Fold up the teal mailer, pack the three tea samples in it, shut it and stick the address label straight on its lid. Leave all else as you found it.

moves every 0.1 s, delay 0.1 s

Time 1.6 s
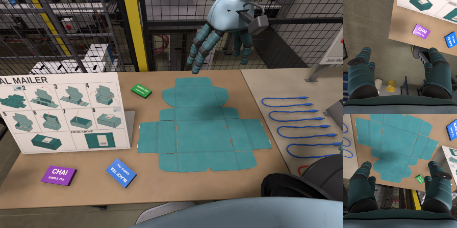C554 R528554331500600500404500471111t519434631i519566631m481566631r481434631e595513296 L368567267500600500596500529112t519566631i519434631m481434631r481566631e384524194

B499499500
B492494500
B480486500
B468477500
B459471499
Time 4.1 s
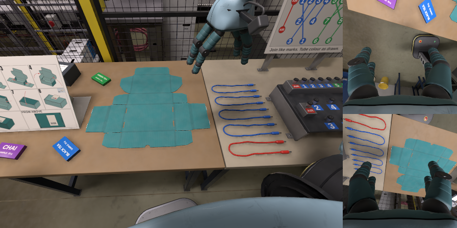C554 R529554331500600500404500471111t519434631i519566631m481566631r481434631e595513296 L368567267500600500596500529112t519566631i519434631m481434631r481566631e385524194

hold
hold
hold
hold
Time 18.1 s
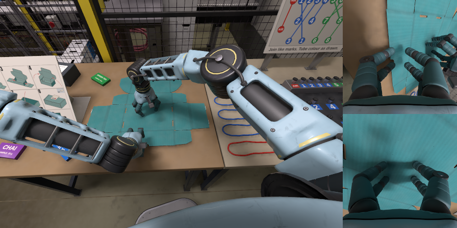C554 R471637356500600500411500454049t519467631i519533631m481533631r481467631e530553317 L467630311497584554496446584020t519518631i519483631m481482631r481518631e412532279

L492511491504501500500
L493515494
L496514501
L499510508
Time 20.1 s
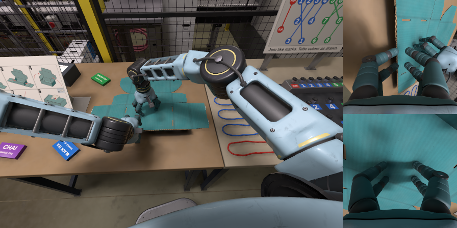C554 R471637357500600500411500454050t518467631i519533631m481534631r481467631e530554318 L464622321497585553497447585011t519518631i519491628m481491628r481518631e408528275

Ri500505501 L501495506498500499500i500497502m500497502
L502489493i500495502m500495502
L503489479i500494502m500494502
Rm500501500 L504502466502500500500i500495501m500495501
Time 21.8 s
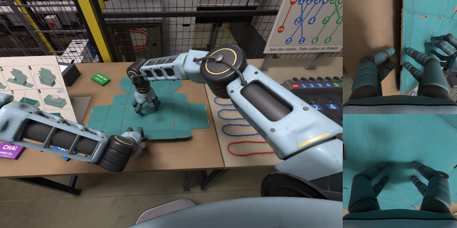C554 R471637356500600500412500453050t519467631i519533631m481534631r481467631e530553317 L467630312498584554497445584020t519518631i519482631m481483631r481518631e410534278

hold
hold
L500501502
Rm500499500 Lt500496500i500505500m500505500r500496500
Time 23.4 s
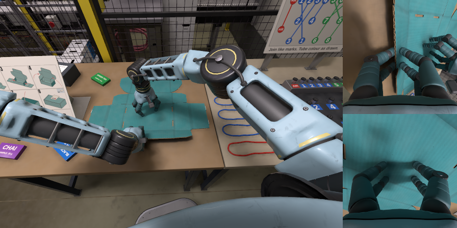C554 R471637356500600500412500453049t519467631i519533631m481533631r481467631e530553317 L467631316498584555497445584000t519505631i519489632m481488630r481505631e411535279

R501493498i500509501 Lt500475482i500541465m500538470
R504481498500502501500t500498500i500507501m500499500r500499500 Lm500538470r500464468
R512472497500507502500t500501500m500499500 Lt500477484r500465469
R523469496500513504500t500504500i500499499m500497499r500503500 Li500541465
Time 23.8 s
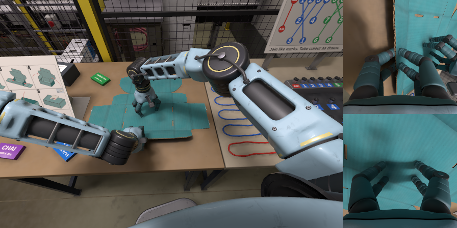C554 R472635355500600500411500454058t519465631i519539632m481534632r481466631e532551317 L467631315498584555496445584000t519503628i519491631m481491630r481503629e411534277

R532468495499518505500i500493499
R537467495498520506500t500506499i500492498m500490498r500510498 L501500496
R538466495498521507500t500502500i500499499m500498500r500502500 L503500489
R536468494497520506500t500503500i500495500m500498500r500503500 L505500482e505500502
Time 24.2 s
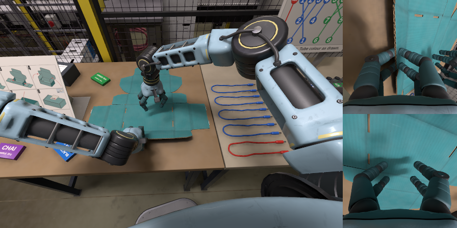C554 R481624354494600500405494471049t519469631i519535631m481530631r481469631e546540320 L467631315498584555496445584000t519503628i519491631m481491630r481503629e411534277

R531472494497518505500i500495500 L507500476500499501500
R523478495498514504500i500495500 L509500475500497501500
R514487497t500505499i500494499m500493499r500506499 L512500475500494501500
R506494499499504501500t500501500i500498500m500500501r500500501 L515501477499492500500
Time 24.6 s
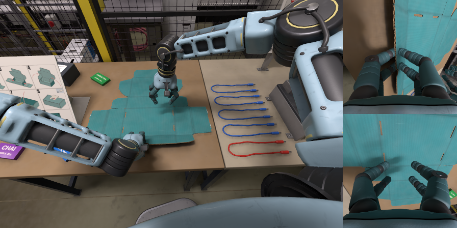C554 R492614353487599500401487492042t519472631i519530631m481528631r481472631e562532318 L469630309497584555495445583000t519503628i519491631m481491630r481503629e412535278

Rt500499500r500499500 L516501480499490500500
Rm500503501 L516501483500489500500t500478485m500538469r500465470
L516500487500489500500
L515501490500490500500e523510508
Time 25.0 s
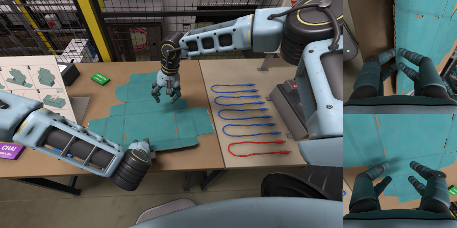C554 R493613353486599499401486496039t519472631i519528631m481527631r481472631e564531318 L474630302491584554486445583000t519503628i519491631m481491630r481503629e419539282

L512500495499491500500
L509500497499493500500
hold
hold
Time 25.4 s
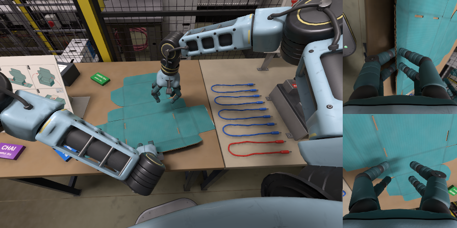C554 R493613353486599499401486496040t519472631i519528631m481528631r481472631e563531318 L479630299485584552477446581000t519504629i519491631m481491630r481503629e425542284

hold
hold
L500501499500500501500
B499498503
B496488515
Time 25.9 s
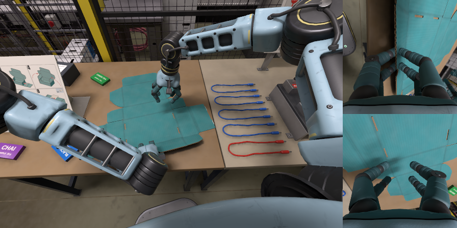C554 R493613353486599499401486496040t519472631i519528631m481528631r481472631e563531318 L479630299485584552476446580000t519504629i519491631m481491630r481503629e426542285

L500500499 B492474534
Li500541464m500539468r500466471 B489461549
B487455556
B487457553
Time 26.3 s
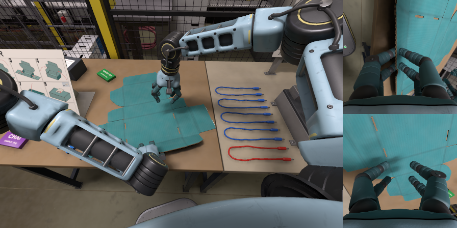C554 R494613353486599499401486496040t519472631i519528631m481528631r481472631e565531318 L480630299485584553476445580000t519504629i519492631m481491630r481503629e428542285

B490467543
B494481525
hold
hold
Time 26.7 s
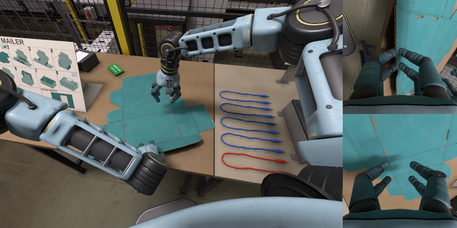C554 R492613353486599499401486496040t519472631i519528631m481528631r481472631e561532318 L478630299484584552476445580000t519504629i519492631m481491630r481503629e423542285

hold
hold
hold
hold
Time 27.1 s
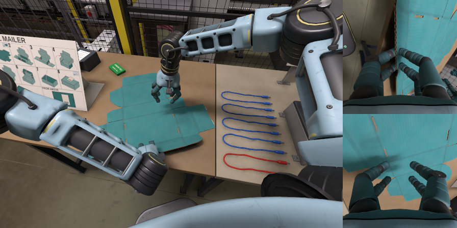C554 R493613353486599499401486496040t519472631i519528631m481528631r481472631e564531318 L479630299485584552476445580000t519504629i519492631m481491630r481503629e426542285

Lt500478486
hold
hold
hold
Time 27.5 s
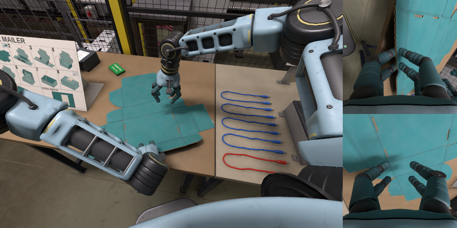C554 R493613353486599499401486496040t519472631i519528631m481528631r481472631e564531318 L479630299484584552476445580000t519504629i519492631m481491630r481503629e426542285

R506496503500495502500t500494500i500506500m500506499r500494500 L500500499500500500500
R513492508500489505500t500493500i500508500m500508499r500493500
R519489513499483507500i500507500m500507500
R521490516499482509500t500497500
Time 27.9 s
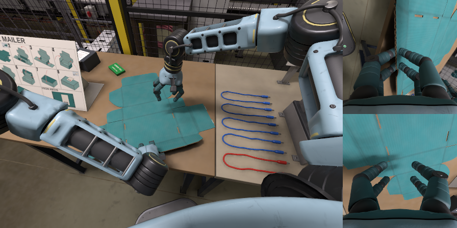C554 R496611355483598498402483488050t519466631i519533631m481533631r481467631e566532318 L479630299485584553476445580000t519504629i519492631m481491630r481503629e426542285

R521493520500491511500
R520496524501502513500
R520501528501511514500
R519503530501515515500 L500498499
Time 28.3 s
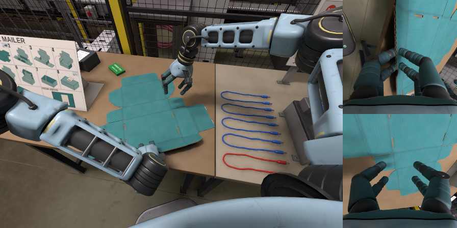C554 R502609362470595496407470480054t519465631i519535631m481536631r481465631e575536317 L479630299485584553476445580000t519504629i519492631m481491630r481503629e426542285

R518506531501516516500 L499489500t500479486i500541462m500539467r500466472
R517505531501517516500 L499478501
R516506531501517516500 L498468502
R516506530502518516500 L498462503
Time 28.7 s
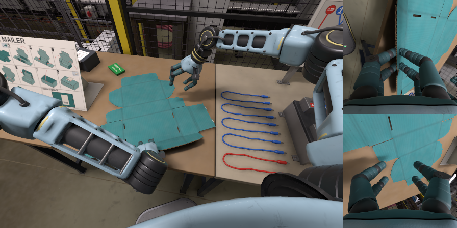C554 R508611374452588504412452498054t519465631i519535631m481536631r481465631e582542315 L479626300485584552476445580000t519504629i519492630m481491629r481504629e424540284

R516507530502518516500 L497459504t500478486i500540464m500538468
R515507530502518516500 L498459506500501500500e486475489
R514510531501518516500 L497459507e487474487
R511514530501517515500 L497460509
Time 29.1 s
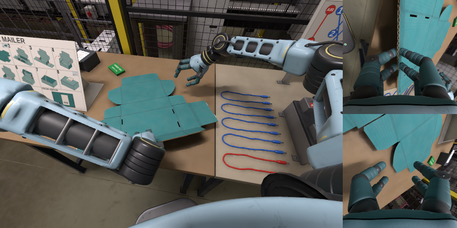C554 R513613385438577516424436515054t519465631i519535631m481536631r481465631e586549314 L478612301485584552476446581000t518505629i519493630m481492629r481504629e419532281

R505522526501513512500 L496460510
R498529519501509508500 L496461511
R491535513 L496466510
R486534508 L497472508
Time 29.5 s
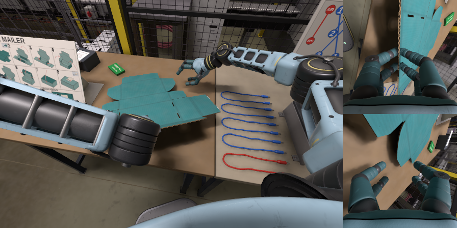C554 R515621394432568526436427525054t519465631i519535631m481536631r481465631e584557314 L477598305485584552477446581000t518505629i519493630m481492629r481504630e415525276

R473524503 L498482504
R459513498
R450504496
R449501495
